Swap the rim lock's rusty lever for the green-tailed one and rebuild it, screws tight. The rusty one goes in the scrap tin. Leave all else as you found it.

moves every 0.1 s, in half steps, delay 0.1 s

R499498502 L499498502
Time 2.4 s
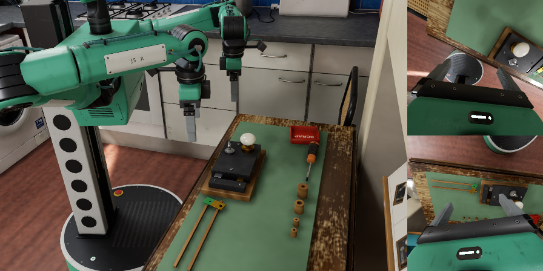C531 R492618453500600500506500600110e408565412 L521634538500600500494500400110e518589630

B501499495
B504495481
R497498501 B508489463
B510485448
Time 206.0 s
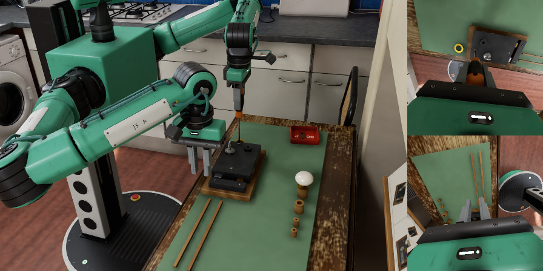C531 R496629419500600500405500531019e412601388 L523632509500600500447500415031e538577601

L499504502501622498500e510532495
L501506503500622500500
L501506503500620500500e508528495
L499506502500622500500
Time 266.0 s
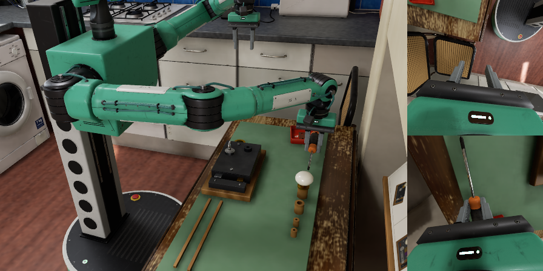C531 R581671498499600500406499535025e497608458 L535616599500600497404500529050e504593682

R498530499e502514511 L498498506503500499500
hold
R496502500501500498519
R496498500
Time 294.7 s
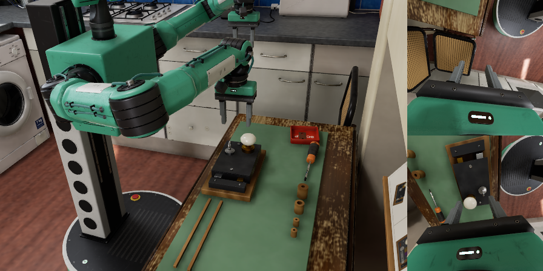C531 R519636489500600500405500532063e464583413 L535616602500600500405500530050e504594683

R450470459
R468482475
R486490489
hold
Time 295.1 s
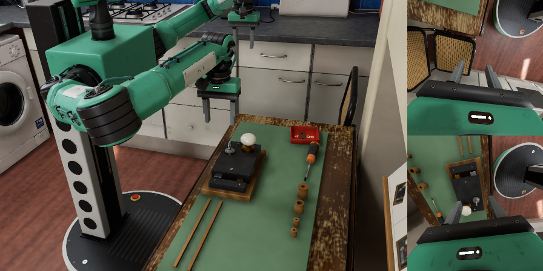C531 R508630480500600500405500532063e453582406 L535616602500600500405500530050e504594683

hold
R496500500
hold
hold
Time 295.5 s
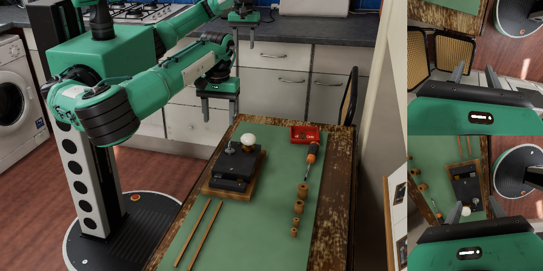C531 R508630480500600500405500532063e453582405 L535616602500600500405500530050e504594683

hold
hold
hold
hold
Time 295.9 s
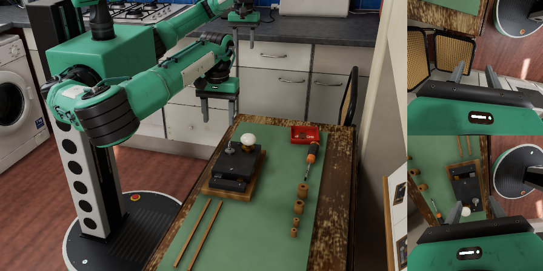C531 R508630480500600500405500532063e453582405 L535616602500600500405500530050e504594683

hold
hold
hold
hold
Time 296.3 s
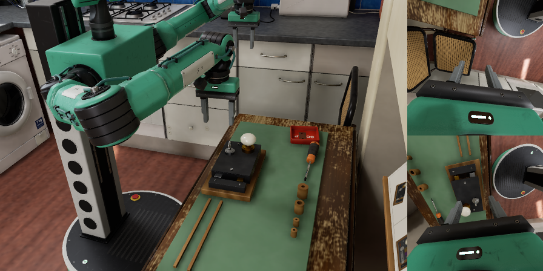C531 R508630480500600500405500532063e453582405 L535616602500600500405500530050e504594683

done
